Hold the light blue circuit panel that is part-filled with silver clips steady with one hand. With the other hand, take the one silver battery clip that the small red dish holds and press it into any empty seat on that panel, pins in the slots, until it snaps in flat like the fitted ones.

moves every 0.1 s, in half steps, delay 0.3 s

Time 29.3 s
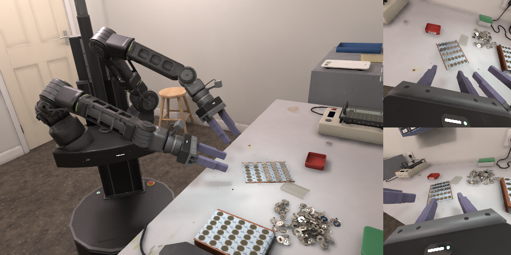C526 R520621434591541494494500400061e384567471 L530617465554575462442501418061e418533515

done
